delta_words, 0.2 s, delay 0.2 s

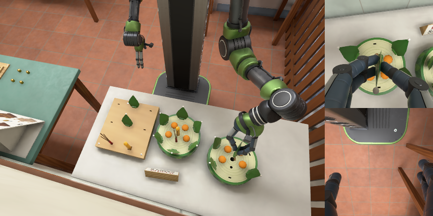R -209 971 821, 0 100 1, -16 1 -99, 126, tips 0 -75 146, 12 74 147, -12 74 147. L 209 731 172, -16 86 -48, -89 8 44, 0, tips 0 9 144, 12 -7 146, -12 -8 146. Base. Camera 1713, -8 90 43, 100 9 0

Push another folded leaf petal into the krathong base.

R right 0i500500500m500500500 L right 68 down 22 away 5 tipaway 22 ccw 25 tipleft 13t500476487i500522488m500522488 B500500500
